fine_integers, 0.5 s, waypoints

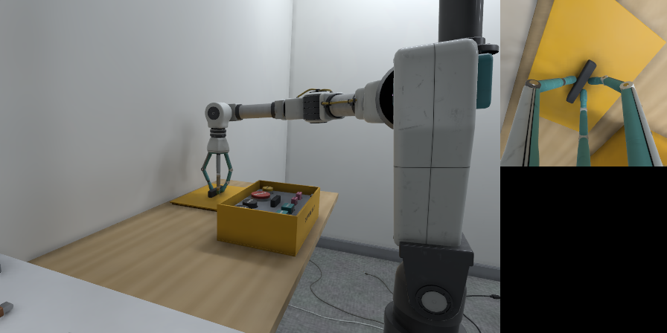R 670 -430 32, 0 0 -100, -100 -5 0, 25, tips 0 -24 200, 14 9 200, -14 8 200. Base. Camera 79 539 343, 42 -89 -19, -90 -43 2
66962,-43047,3197,22761,-21635,58,2533,0,-2403,19988,1437,861,19972,-1430,807,19993,0,0,0

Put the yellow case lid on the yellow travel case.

66964,-43055,3274,22760,-21637,57,1214,0,-2457,19963,622,381,19975,-427,244,19972,2,6,0
